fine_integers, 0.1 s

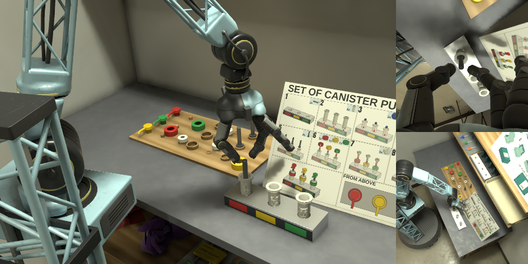R 370 -332 1012, 1 -3 -100, 60 -80 3, 24, tips 0 -25 176, 30 110 168, 0 22 178, -30 111 168. Camera -602 -660 1637, 80 37 -48, 37 -92 -10
36970,-33230,101166,29452,9906,-36,2380,0,-2528,17592,3034,10974,16843,0,2182,17804,-3034,11070,16829

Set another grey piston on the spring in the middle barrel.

38470,-31107,103958,29459,9918,-50,2691,0,-2621,17585,3034,12274,15843,0,2366,17800,-3034,12070,16030
